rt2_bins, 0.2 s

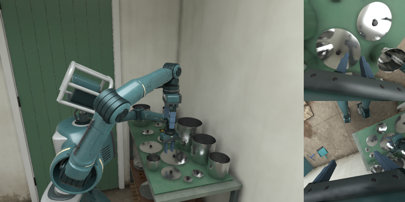R 407 -89 1224, 0 0 -100, 0 100 0, 110. L 473 190 897, 0 0 -100, -94 -35 0, 32. Base. Camera 257 -815 1536, 10 95 -30, 100 -10 2

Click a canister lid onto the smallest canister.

0 128 128 128 128 128 128 0 140 93 124 128 128 128 180 128 128 128
